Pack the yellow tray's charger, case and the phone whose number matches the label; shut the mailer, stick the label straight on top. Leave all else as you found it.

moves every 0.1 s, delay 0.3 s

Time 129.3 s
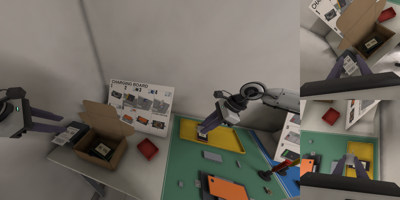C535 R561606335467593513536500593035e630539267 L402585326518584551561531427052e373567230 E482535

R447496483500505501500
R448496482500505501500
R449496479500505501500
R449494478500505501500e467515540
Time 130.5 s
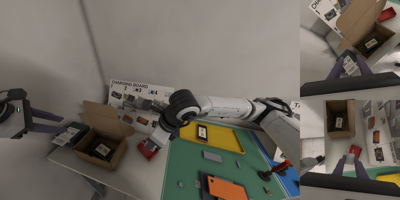C535 R492600311470593519553500585035e584555313 L402586326518585550561531427052e373567229 E482535

R444499505500502501500
R445499509500502502500
R446501511500502501500
R447503513501502501500
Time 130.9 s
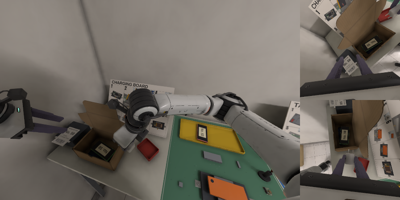C535 R468599312471594520557500582035e557554318 L402586326518585550561531427052e373567229 E482535

R454507513501502501500
R464510512
R478509509500501502500
R490508505500501501500
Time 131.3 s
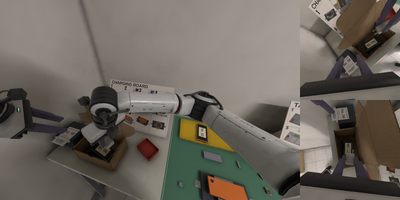C535 R446601316472594521559500580035e537553316 L402586326518585550561531427052e373567229 E482535

hold
hold
R500500501
hold
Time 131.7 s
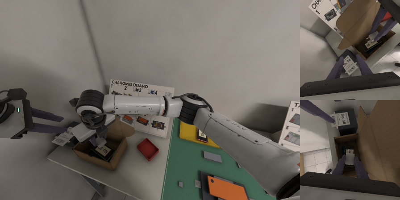C535 R440604319472594521561500580035e532554314 L402586326518584551561531427052e373567229 E482535

R499503500
R496516502
R493529505500501500500
R492533506
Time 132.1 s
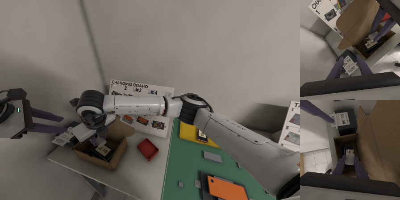C535 R439604319472594521560500580035e532554314 L402586326518584551561531427052e373567229 E482535

R493530504
R496521503
R499513502
R500509501
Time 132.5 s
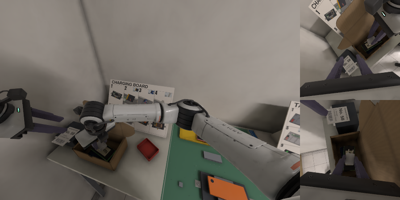C535 R436619321472594521561500579035e530560312 L402586326518585550561531427052e373567229 E482535

R500507500500500500515
R500504500
hold
hold
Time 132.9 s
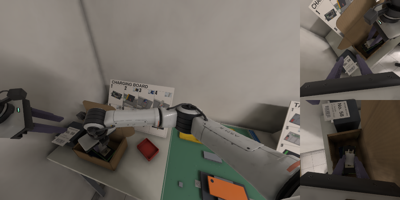C535 R436622322472594522561500579035e530562312 L402586326518584551561531427052e373567229 E482535

hold
hold
R500498500
R500492500
